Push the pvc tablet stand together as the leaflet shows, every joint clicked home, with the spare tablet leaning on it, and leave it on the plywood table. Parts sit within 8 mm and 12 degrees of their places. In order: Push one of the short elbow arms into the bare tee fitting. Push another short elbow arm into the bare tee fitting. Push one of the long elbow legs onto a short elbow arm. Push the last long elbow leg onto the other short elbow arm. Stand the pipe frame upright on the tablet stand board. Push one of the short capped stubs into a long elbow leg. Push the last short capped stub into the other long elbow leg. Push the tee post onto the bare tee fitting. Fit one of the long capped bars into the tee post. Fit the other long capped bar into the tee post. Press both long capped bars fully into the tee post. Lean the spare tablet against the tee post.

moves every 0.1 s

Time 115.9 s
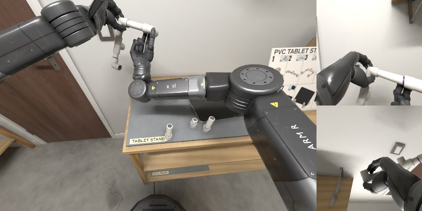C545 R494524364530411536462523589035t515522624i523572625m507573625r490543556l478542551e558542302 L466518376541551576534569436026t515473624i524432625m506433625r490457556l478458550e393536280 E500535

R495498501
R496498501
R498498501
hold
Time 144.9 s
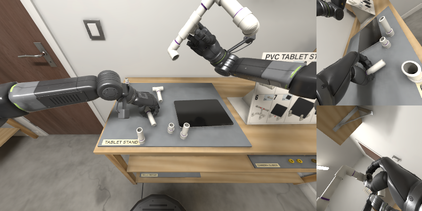C545 R529518347431460439453461579019t515529624i523563625m508564624r489543556l478542551e601535286 L491596327502599511406506465015t515467624i523437625m507438624r490457556l478458551e395546285 E500535

L499504498500501499500
L500503498
hold
L500500499
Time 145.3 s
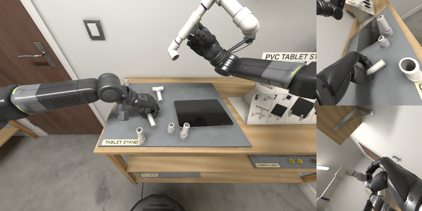C545 R529518347431460439453461579019t515529624i523563625m508564624r489543556l478542551e601535286 L491598326503599511406506466015t515467624i523437625m507438624r490457556l478458551e394547285 E500535

hold
hold
Lt501488497i500505499m499506498
Lt501500500i500501500m500501500
Lt500501500i500499500m500499500
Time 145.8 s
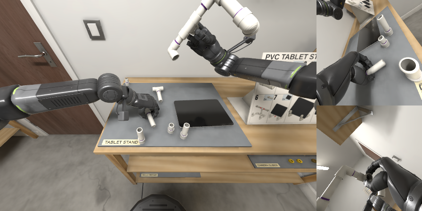C545 R529518347431460439453461579019t515529624i523563625m508564624r489543556l478542551e601535286 L491598326503599511406506466018t516469624i524437625m507437625r490457556l478458551e394547285 E500535

Lt500501500i500498500m500499500
Lt500501500i500498500m500498500
Lt500502500i500497500m500497500
Lt500509500i500492500m500491500r500502504l500502502
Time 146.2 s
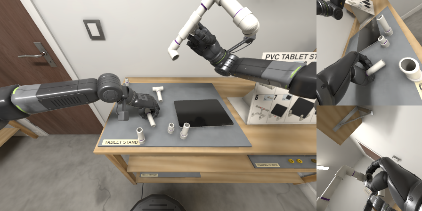C545 R529518347431460439453461579019t515529624i523563625m508564624r489543556l478542551e601535286 L491598326503599511406506466023t515471624i524433625m507434625r490457556l478458551e394547285 E500535

Lt500510500i500492500r500501503l501503503
Lm500494500r500502507l501502505
Lr500500504
Lr500500504
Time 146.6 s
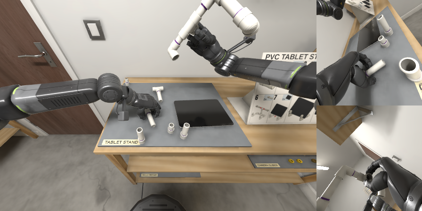C545 R529518347431460439453461579019t515529624i523563625m508564624r489543556l478542551e601535286 L491598326503599511406506466039t515480624i524426625m507426625r490459563l479461556e394547285 E500535

Lr500500502l500500502
R499498498501500501500 L500497499r500500502
R498497497503501502500 L500494498l500500502
R497495494506503504500e497501503 L499488498r500501501
R495493492510505506500e497501502 L499481497r500501501l500500502
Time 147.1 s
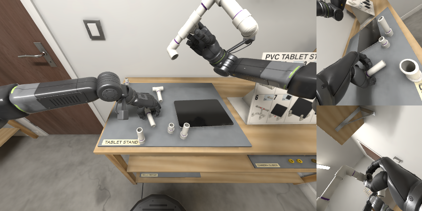C545 R528518346431460439456456578019t515529624i523563625m508564624r489543556l478542551e601536287 L491596326503599511406506466039t515481624i524426625m507426625r490459565l479461559e394546284 E500535

R493490489513506508500e495503505 L500474496501500499500r500501501
R492490488515507509500e494504506 L501468495502500497500
R492489488516507510500e494505505 L504460494504501493500
R492489488517507510500 L507453492506503489500
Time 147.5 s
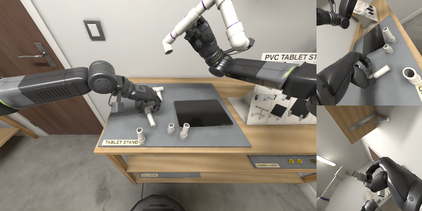C545 R526515342430465438469437571019t515529624i523563625m508564624r489543556l478542551e599537288 L492584325507599514406511467039t515481624i524426625m507426625r490460566l478461560e393542283 E500535

R492489488517507510500 L509447491508504486500t500506500i500494500m500494500e491493490
R492489488516507510500 L510444491509504485500e492491490
R493489488516507510500 L511442491510504484500
R493489487516507510500 L512442490510505484500
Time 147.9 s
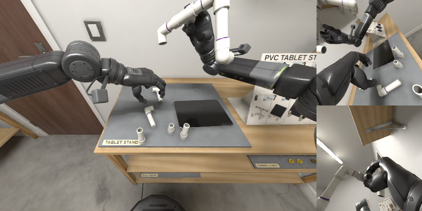C545 R523511338429469437485419556019t515529624i523563625m508564624r489543556l478542551e597539290 L497563322528593524409534475050t515486624i524421625m507420625r490460566l478461560e389539279 E500535

R493490488516507510500t503526490i499489496m498487495 L512444490510505484500
R493490488516507510500 L512445491510505483500e498497497
R493490488516507510500 L509446491510504483500
R492489487516507510500 L503449491510504483500
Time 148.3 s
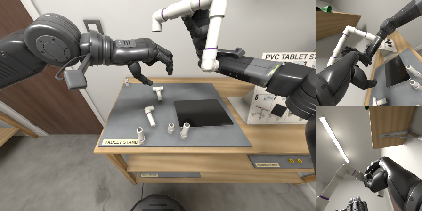C545 R520507333426474438502407537019t515530624i523562625m506565625r489543556l478542551e593539292 L502540319549580534418556487051t515486624i524420625m507420625r490460566l478461560e388537276 E500535

R492489487516507510500e487497506 L495454490510505483500
R492492487516507510500 L486462490510505483500
R493496488516506510500 L479466491510505482500
R493502488516506510500 L476469492510505482500
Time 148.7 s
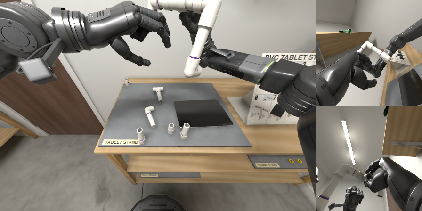C545 R517505329424477439518403514019t515530624i523562625m506565625r489543556l478542551e589539294 L498523316568561540433574501051t515486624i524420625m507420625r490460566l478461560e383544273 E500535

R493507488516507510500t504524491i499490497 L476469492510505483500
R493509488516507510500 L477470492511504483500
R494510487517507510500 L479470491511504483500
R494511487517507510500 L480471492510505483500
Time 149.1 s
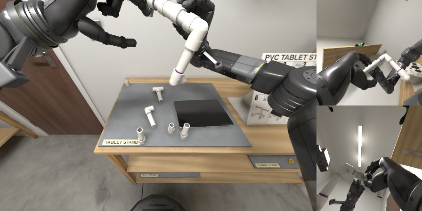C545 R514508325421480442530405493019t516530624i524563625m506565625r489543556l478542551e586541296 L490512314581540543450586514051t515486624i524420625m507420625r490460566l478461560e381557271 E500535

R494511488516507510500 L487476496508504486500
R493512488516507510500t501523492m500487495 L497485500506503490500
R494511487517507510500e493498502 L506492503503502494500
R494511487517506510500e493499502 L510497503
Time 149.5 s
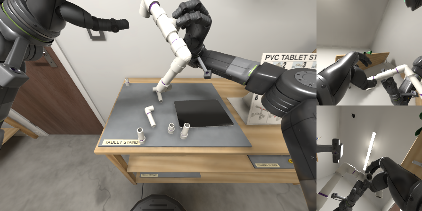C545 R511513321418482446540414468019t516530624i524563625m506565625r489543556l478542551e584542297 L486503313588521542467591525051t515486624i524420625m507420625r490460566l478461560e385567275 E500535

R494510487516506510500e494500502 L509499501
R493511487516507510500
R493511487517507510500t501522493i498491497m499488495
R493512487517507510500
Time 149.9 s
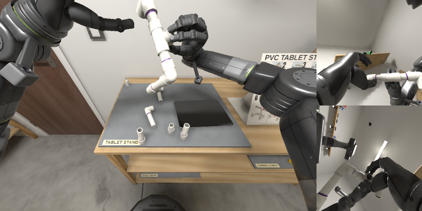C545 R507519316415482450547432444019t516530624i524563625m506565625r489543556l478542551e583542297 L488503314589520541468591525051t515486624i524420625m507420625r490460566l478461560e386567277 E500535

R494511488516507509500 L501499499
R495510488515506509500
R496508490513505508500
R497506492509504506500t500521493
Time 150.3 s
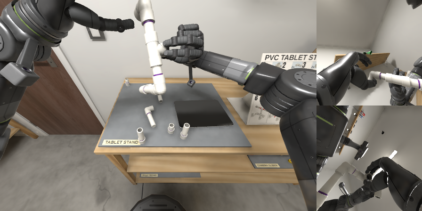C545 R505523312413482454549450429019t516530624i524563625m506565625r489543556l478542551e583542297 L488503314589520541468591525051t515486624i524420625m507420625r490460566l478461560e386567277 E500535

R498503496505502503500 L501499499501500500500
R500501498
hold
hold
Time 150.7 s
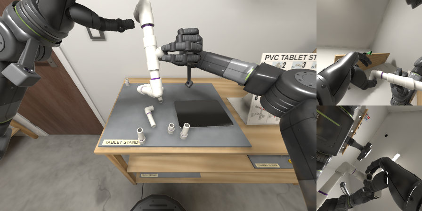C545 R504525311413481455549456425019t516530624i524563625m506565625r489543556l478542551e584543297 L488503314589519542468591526051t515486624i524420625m507420625r490460566l478461560e387567277 E500535

hold
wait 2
R502498499 L502499498
hold
Rt499521492
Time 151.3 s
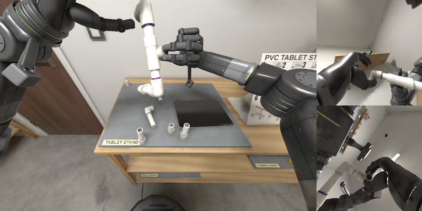C545 R504524311413481454549456425019t516530624i524563625m506565625r489543556l478542551e584543297 L489503314589519541468591526051t515486624i524420625m507420625r490460566l478461560e387567277 E500535

R501499498
hold
hold
Rt499522492m500487494 L502501500499498498500
